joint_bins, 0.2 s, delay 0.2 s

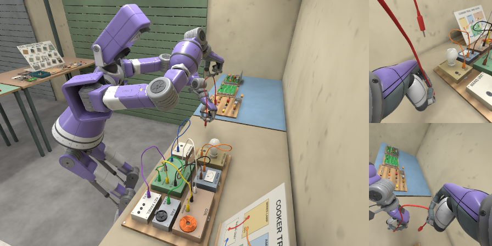R joints 127 26 -62 88 73 -88 31, 584 -34 377, 7 3 -100, 89 46 8, 0, tips 17 41 107, 19 54 108, 6 45 64, -10 43 56. L joints 120 33 -104 87 105 -34 12, 570 -2 112, -20 -29 -94, -77 64 -3, 0, tips 18 -36 107, 19 -53 108, 6 -44 70, -10 -40 62. Torso joints 402. Base. Camera 395 -999 694, 5 86 -50, 100 -5 1

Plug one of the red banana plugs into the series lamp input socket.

120 144 133 148 128 134 128 0 128 128 128 128 128 128 128 128 128 128 128 128 141 120 111 136 115 141 162 0 128 128 128 128 128 128 128 128 127 128 128 127 129 128 128 128
